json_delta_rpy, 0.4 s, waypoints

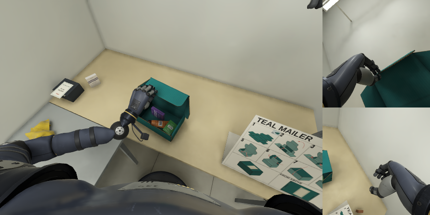R 469 -282 600, 5 1 -100, 98 21 5, 34, tips 15 22 125, 21 71 125, 4 71 125, -13 71 121, -28 73 109. L 491 86 235, 81 -38 -44, -40 19 -90, 4, tips 15 -37 125, 21 -56 126, 4 -56 125, -13 -55 123, -27 -52 109. Base. Head 7 58. Camera 118 8 720, 53 7 -85, 12 -99 0

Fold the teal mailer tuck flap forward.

{"right": {"position": {"x": 0.7, "y": 0.8, "z": 0.0}, "thumb": {"thumb_x": 0.1, "thumb_y": -0.2, "thumb_z": 0.0}, "index": {"index_x": 0.0, "index_y": 0.3, "index_z": -0.1}, "little": {"little_x": -0.7, "little_y": -0.4, "little_z": -0.1}}, "left": {"position": {"x": -11.7, "y": 6.5, "z": 31.4}, "rotation": {"roll": 6.8, "pitch": 14.7, "yaw": 0.9}, "grip": 0.38, "thumb": {"thumb_x": -0.1, "thumb_y": 18.1, "thumb_z": -0.1}, "index": {"index_x": 0.7, "index_y": -23.4, "index_z": -0.9}, "middle": {"middle_x": 0.0, "middle_y": -17.8, "middle_z": 0.1}, "ring": {"ring_x": 0.9, "ring_y": -25.8, "ring_z": -2.0}, "little": {"little_x": -0.9, "little_y": -22.9, "little_z": 1.0}}}
